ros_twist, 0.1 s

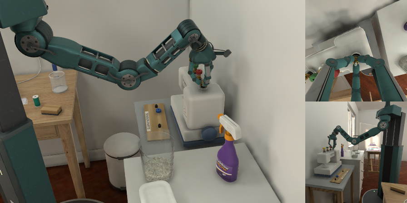R 505 -406 284, 6 -4 -100, -99 9 -6, 12, tips 0 -14 152, 11 7 152, -14 8 152. Base. Camera -475 -979 909, 64 55 -53, 62 -78 -5

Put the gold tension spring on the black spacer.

twist: {linear: {x: 0.000, y: 0.000, z: 0.000}, angular: {x: 0.00, y: 0.00, z: 0.00}}
gripper: {position: 0.000}
thumb: {thumb_x: 0.000, thumb_y: -0.011, thumb_z: 0.001}
index: {index_x: 0.002, index_y: 0.011, index_z: 0.003}
middle: {middle_x: -0.011, middle_y: 0.001, middle_z: 0.009}
cmd_vel: {linear: {x: 0.000, y: 0.000}, angular: {z: 0.00}}
